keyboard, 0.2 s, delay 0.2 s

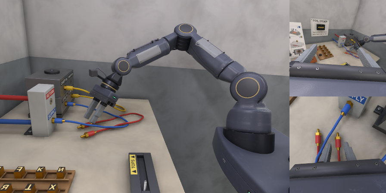R -171 312 602, -42 81 -41, -70 0 71, 33. L 174 24 175, -87 7 49, 48 -9 87, 110. Base. Camera 348, 3 33 94, 100 -10 0

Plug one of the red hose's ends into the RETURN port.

R> a4 f8 s4 i1 e1
